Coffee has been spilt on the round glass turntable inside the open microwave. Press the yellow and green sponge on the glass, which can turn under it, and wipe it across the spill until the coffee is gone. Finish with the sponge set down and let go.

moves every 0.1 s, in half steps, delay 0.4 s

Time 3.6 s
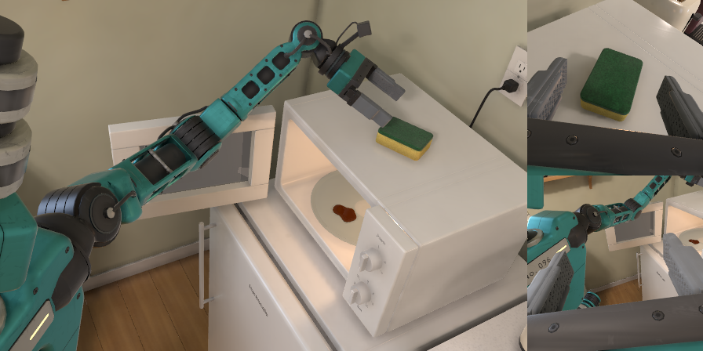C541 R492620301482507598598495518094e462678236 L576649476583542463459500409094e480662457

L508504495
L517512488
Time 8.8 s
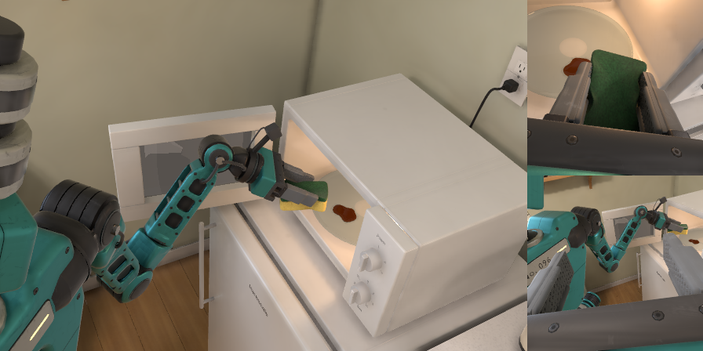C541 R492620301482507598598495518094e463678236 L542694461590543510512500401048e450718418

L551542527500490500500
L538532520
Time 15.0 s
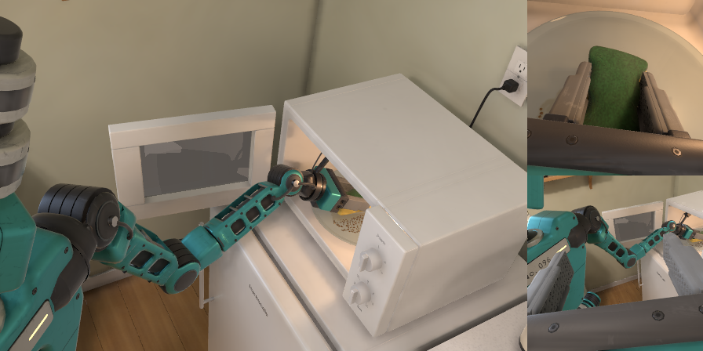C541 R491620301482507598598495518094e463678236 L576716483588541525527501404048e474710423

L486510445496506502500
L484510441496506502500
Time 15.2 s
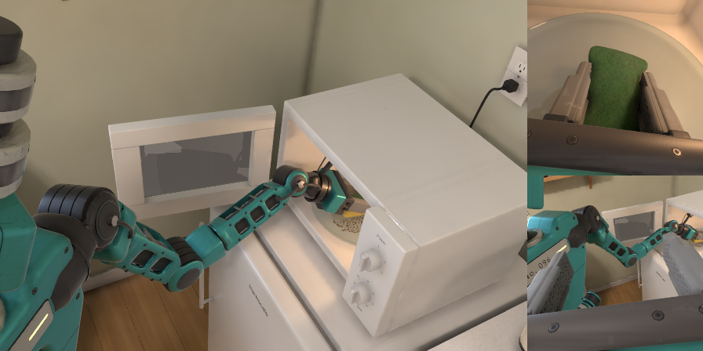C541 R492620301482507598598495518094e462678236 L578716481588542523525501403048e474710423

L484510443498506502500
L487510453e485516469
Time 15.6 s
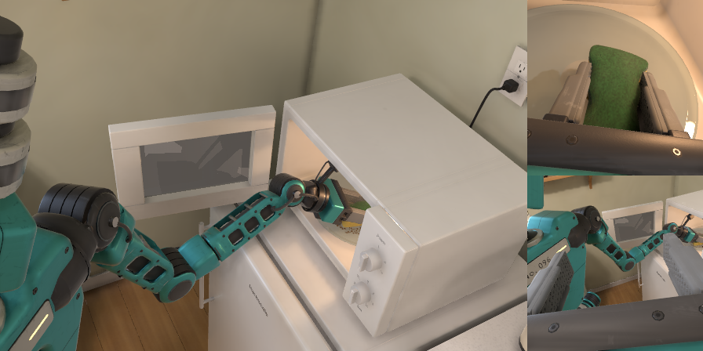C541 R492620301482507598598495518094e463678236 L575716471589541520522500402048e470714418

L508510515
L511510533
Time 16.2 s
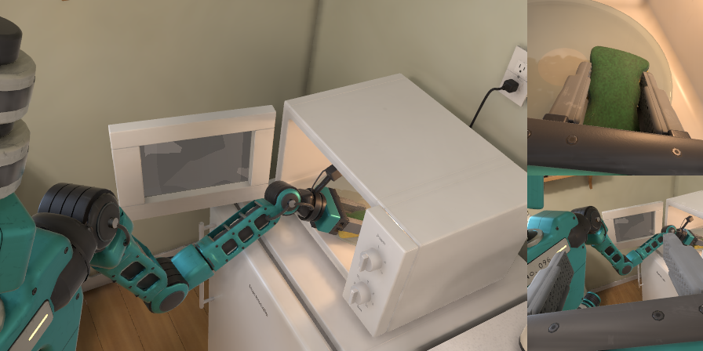C541 R491620301482507598598495518094e462678236 L575716468589541518519500402048e469715417

L481510496
L468510481
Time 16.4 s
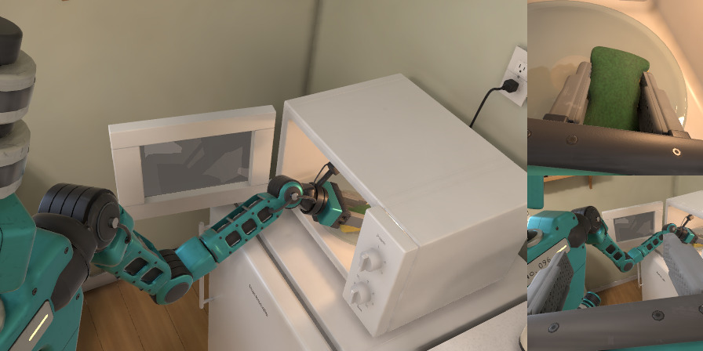C541 R491620301482507598598495518094e462678236 L576716472589541518519500402048e470714419

L457510472e467522473
L454510469
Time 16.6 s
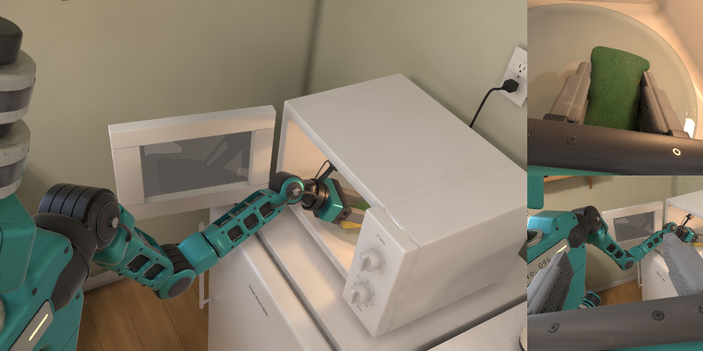C541 R492620301482507598598495518094e462678236 L576716474589541518519500402048e471712421

L459510470
L465510477
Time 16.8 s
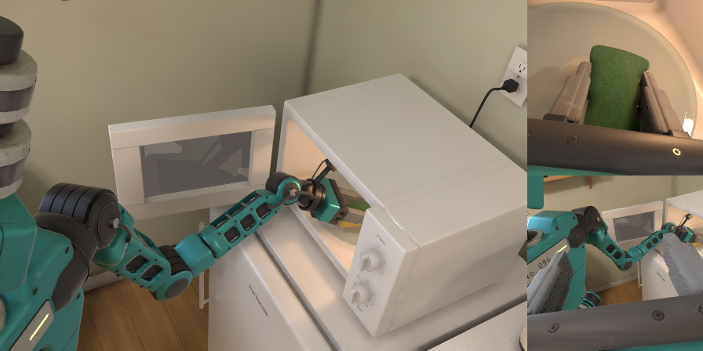C541 R492620301482507598598495518094e463678236 L573716472589541518520500402048e467714419

L472508481
L478498480
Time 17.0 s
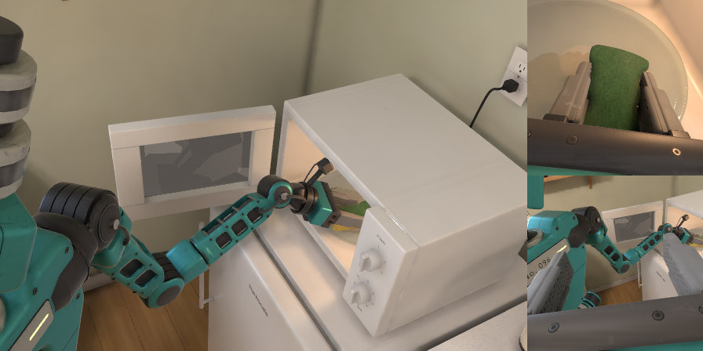C541 R492620301482507598598495518094e463678236 L569716470589541518520501402048e466715418

L478484480
L466470485
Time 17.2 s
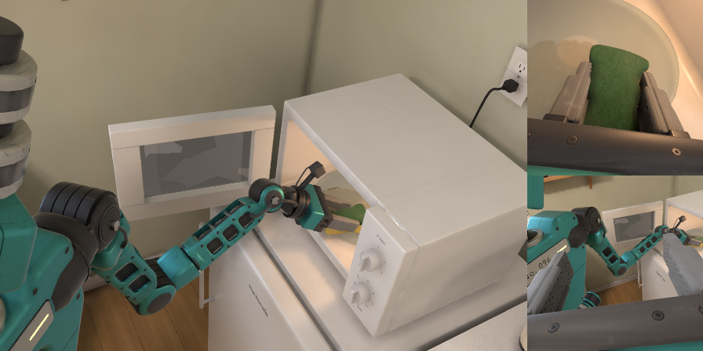C541 R492620301482507598598495518094e463678236 L564716466589541518520501402048e460718414

L452462487500498498500
L440466482501488492500
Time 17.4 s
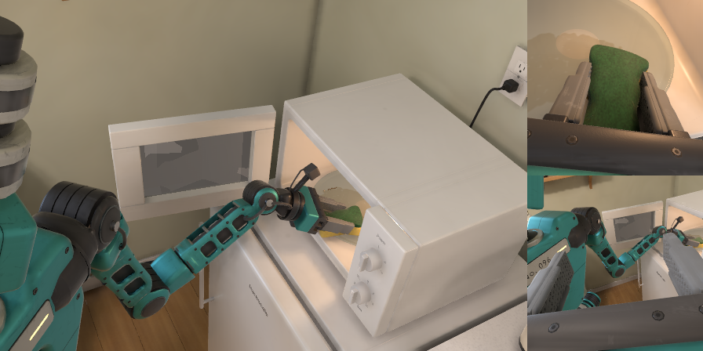C541 R492620301482507598598495518094e463678236 L562715464589541518520501402048e458719413

L431470475503480488500
L428462467505478485500
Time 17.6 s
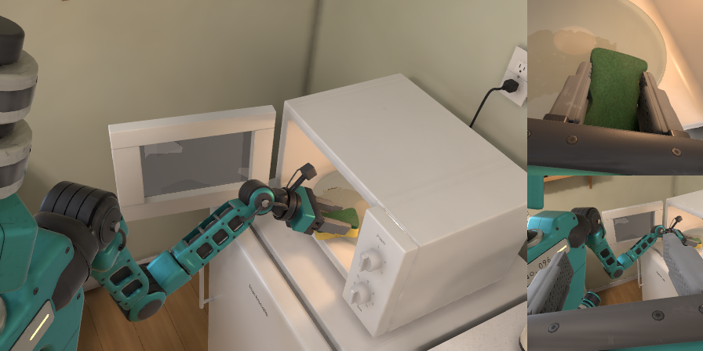C541 R492620301482507598598495518094e463678236 L558712463589542518520500402048e456719412

L435450459505484485500e461508420
L459438452503498490500e480502458
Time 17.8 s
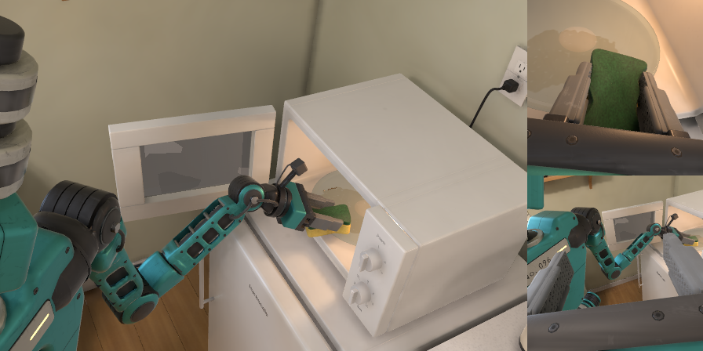C541 R492620301482507598598495518094e463678236 L552709461589540522523500403048e451721408

L483430452501512494500e499500506
L500434458500520498500e514500535
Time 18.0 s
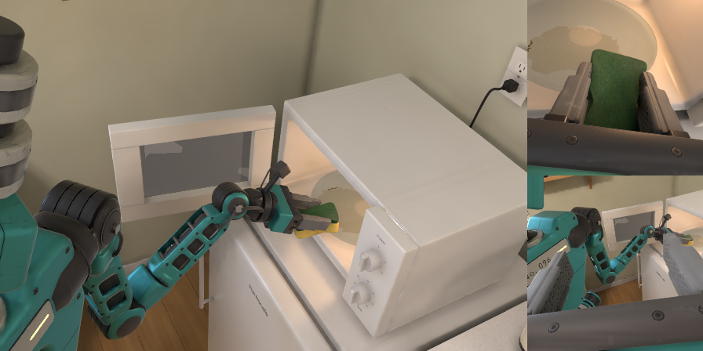C541 R492620301482507598598495518094e463678236 L544705457589534530532500405048e446722399

L506442465500520500500
L507454473500518502500
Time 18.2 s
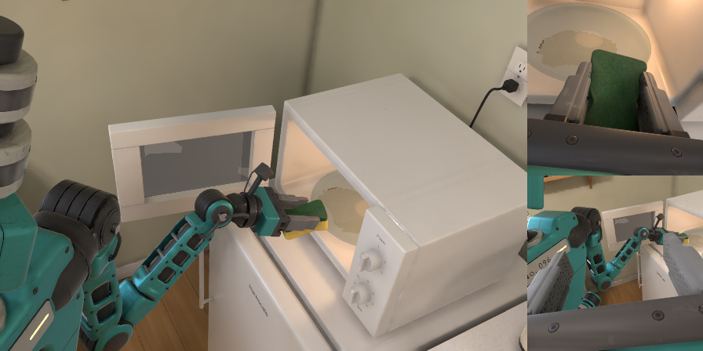C541 R492620301482507598598495518094e463678236 L539698452590530532533500406048e443723394

L506468479500514502500
L505482489
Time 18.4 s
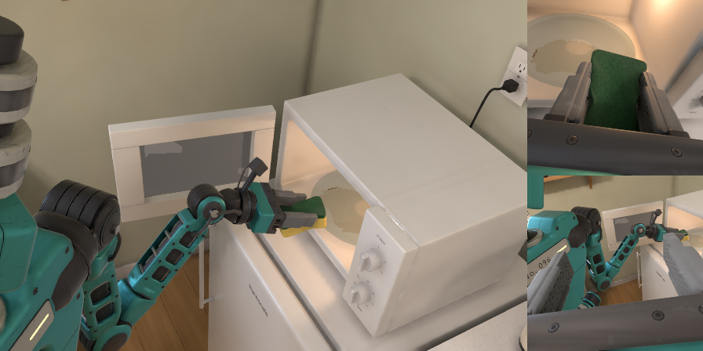C541 R492620301482507598598495518094e463678236 L538692448592529527529500404048e444723395

L502494496
hold
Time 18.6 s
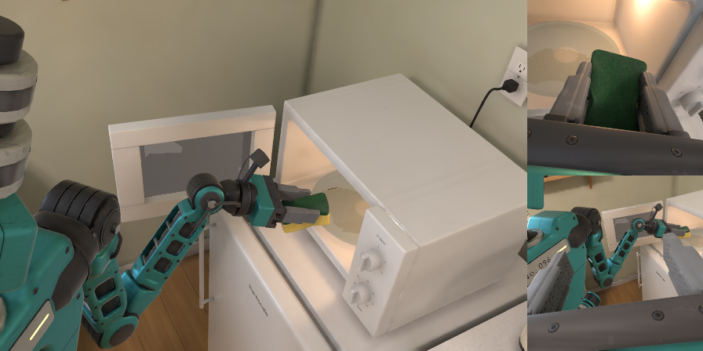C541 R492620301482507598598495518094e463678236 L539685444593530519520500402048e447722402

hold
L503518512498498500500
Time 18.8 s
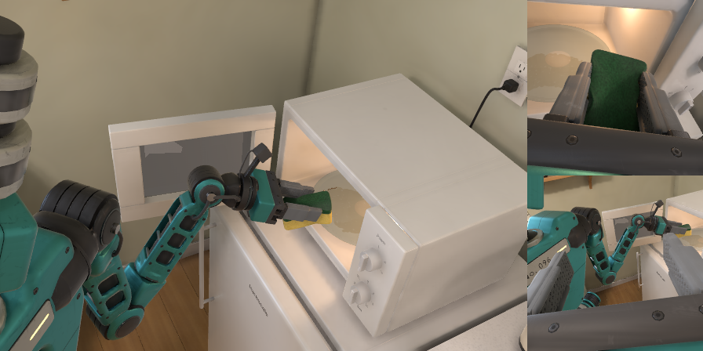C541 R492620301482507598598495518094e463678236 L540683443594530517517500402048e449722404

L504536524498492502500
L506548534500488502500
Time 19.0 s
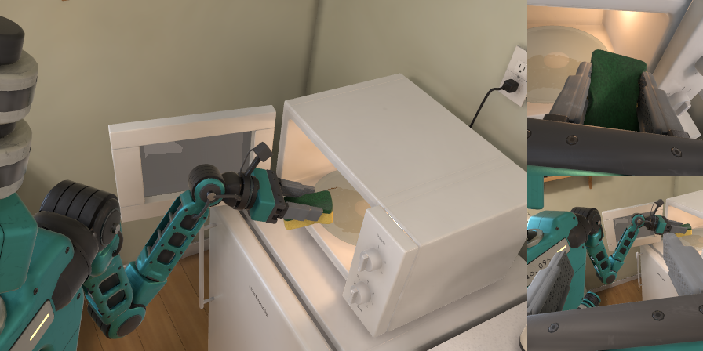C541 R492620301482507598598495518094e463678236 L540683442594530517517500402048e449722404

L508558539500486502500
L509570547500482502500
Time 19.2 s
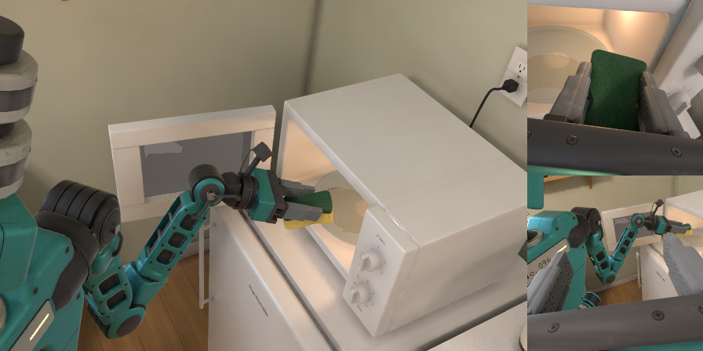C541 R492620301482507598598495518094e463678236 L540685443594531517518500402048e448722404

L508576557500480502500
L510560577499480506500
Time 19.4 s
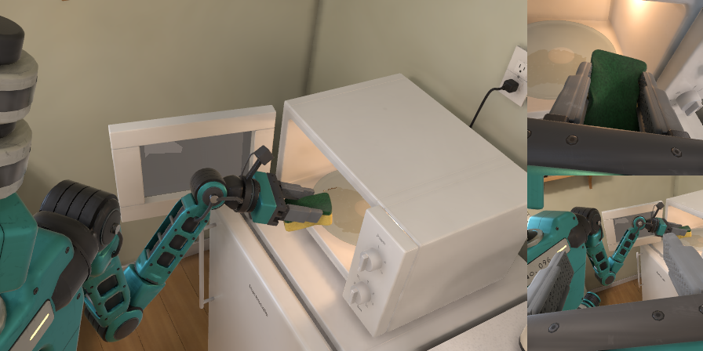C541 R492620301482507598598495518094e463678236 L540688446593531520521500402048e447722403

L512538597497480508500
L513522607495482511500
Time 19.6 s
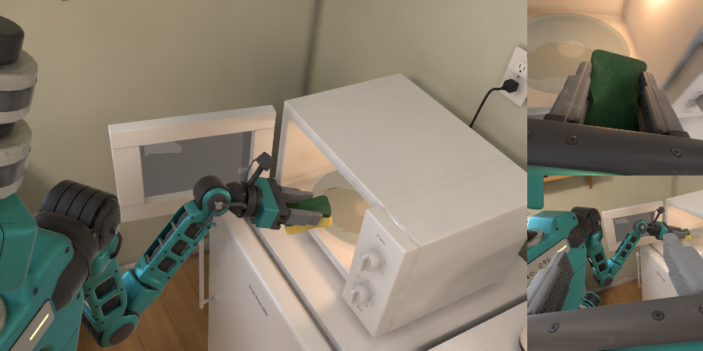C541 R492620301482507598598495518094e463678236 L541697452591532527528500404048e446723399

L513518605495484511500
L520522598497486508500
